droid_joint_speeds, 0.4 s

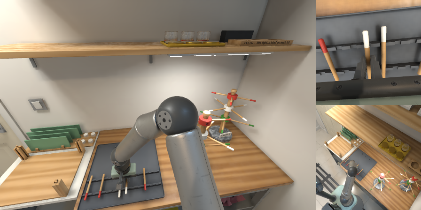R joints -8 33 30 120 -37 32 66, 422 240 41, 9 0 -100, 0 100 0, 9. Torso joints 549. Base. Head -9 30. Camera 22 137 725, 85 -13 -51, -15 -99 0

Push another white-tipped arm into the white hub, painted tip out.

[0.38, -0.21, 0.01, -0.14, 0.46, 0.29, -0.02, 1.00, 0.000, 0.000, 0.000, 0.000, 0.00, 0.00]
